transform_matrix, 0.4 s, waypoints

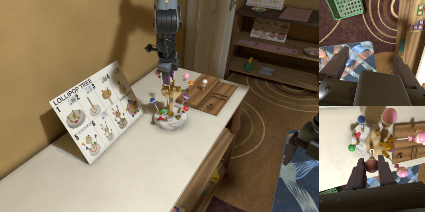R 418 -332 276, -28 -19 -94, -88 -34 34, 27. L 535 285 309, 0 0 -100, 0 -100 0, 94. Base. Camera 1113 354 814, -56 -60 -57, -73 68 1
right matrix: 0.386 -0.877 -0.284 0.418 -0.920 -0.344 -0.190 -0.332 0.069 0.335 -0.940 0.276; gripper: 0.027
left matrix: 1.000 0.000 0.000 0.535 0.000 -1.000 0.000 0.285 0.000 0.000 -1.000 0.309; gripper: 0.094
base: 0.000 0.000 0.000

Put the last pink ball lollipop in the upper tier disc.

right matrix: 0.387 -0.875 -0.289 0.415 -0.920 -0.346 -0.185 -0.334 0.061 0.338 -0.939 0.266; gripper: 0.000
left matrix: 1.000 0.000 0.000 0.534 0.000 -1.000 0.000 0.285 0.000 0.000 -1.000 0.309
